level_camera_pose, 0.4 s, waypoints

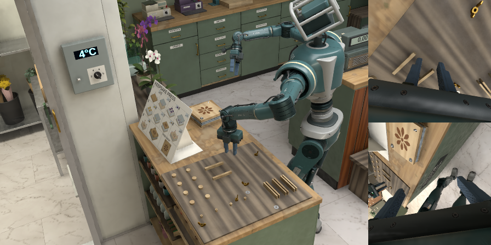R 216 964 2029, -18 82 -55, 30 57 76, 110. L 129 1080 1406, 3 100 0, 85 -2 -53, 32. Base. Camera 2034, -5 54 84, 100 9 0
R554741757482582445530557576110 L532770601503600500585498447032 B500500500

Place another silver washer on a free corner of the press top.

L541776567501600501585499448032
